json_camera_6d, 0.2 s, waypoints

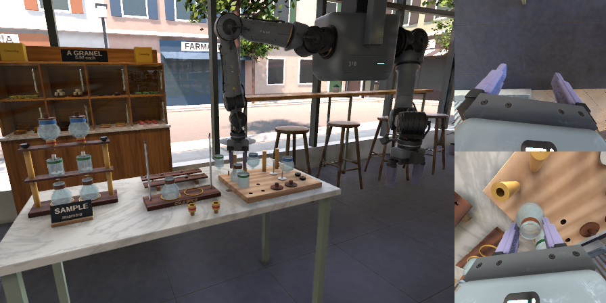R 49 62 1203, 1 97 25, 100 1 -8, 49. L 608 106 921, 2 97 25, 98 -7 20, 94. Base. Camera 1181, -2 -97 -25
{"right": {"position": [0.049, 0.062, 1.203], "rotation": [0.078, -0.252, 0.965, 0.997, 0.006, -0.080], "gripper": 0.049}, "left": {"position": [0.608, 0.106, 0.921], "rotation": [-0.208, -0.241, 0.948, 0.978, -0.069, 0.197], "gripper": 0.094}, "base": [0.000, 0.000, 0.000]}

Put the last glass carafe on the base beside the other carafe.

{"right": {"position": [0.049, 0.062, 1.203], "rotation": [0.079, -0.251, 0.965, 0.997, 0.007, -0.080], "gripper": 0.031}, "left": {"position": [0.608, 0.106, 0.921], "rotation": [-0.208, -0.241, 0.948, 0.978, -0.069, 0.197], "gripper": 0.094}, "base": [0.000, 0.000, 0.000]}
